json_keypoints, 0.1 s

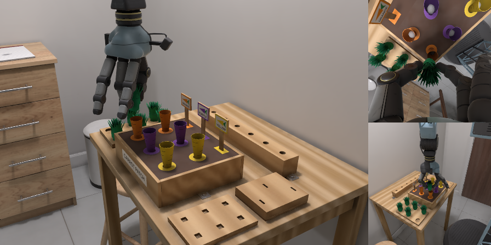R 345 306 174, -1 0 -100, -62 -79 1, 27, tips 0 -27 176, 30 111 168, 0 23 178, -30 113 165. Camera 217 -503 472, 28 87 -42, 95 -31 0
{"arm": {"points": [345.8, 306.1, 293.7, 359.6, 324.1, 173.6, 330.8, 287.4, 173.8], "thumb": [0.0, -26.5, 175.5], "index": [30.3, 111.2, 168.0], "middle": [0.0, 23.5, 177.7], "ring": [-30.3, 112.7, 165.4]}}

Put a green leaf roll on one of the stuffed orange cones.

{"arm": {"points": [348.1, 295.4, 286.5, 357.6, 307.2, 166.4, 338.1, 282.2, 166.6], "thumb": [0.0, -24.3, 174.9], "index": [30.3, 116.8, 163.4], "middle": [0.0, 19.8, 176.5], "ring": [-30.3, 112.8, 165.3]}}
